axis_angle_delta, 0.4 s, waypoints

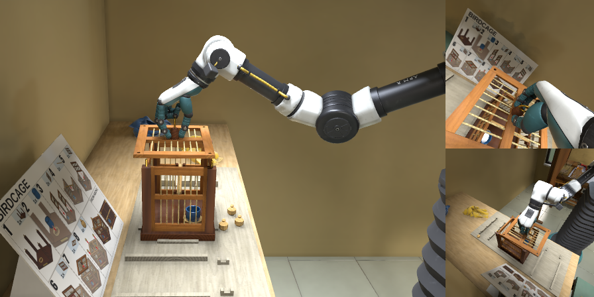R 601 -493 295, -2 1 -100, 98 -22 -2, 15, tips 15 30 125, 22 60 125, 5 59 125, -10 40 66, -21 39 60. Base. Camera 743 490 621, -25 -91 -34, -97 25 5

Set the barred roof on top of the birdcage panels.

position: -2.3 -6.1 -2.1; rotation: -0.15 0.05 -0.99 1.7; gripper: 0.0; thumb: 0.1 1.0 -0.3; index: -0.1 -0.8 -0.3; middle: 0.0 -0.3 -0.1; ring: 0.0 0.0 0.0; little: 0.0 0.0 0.0
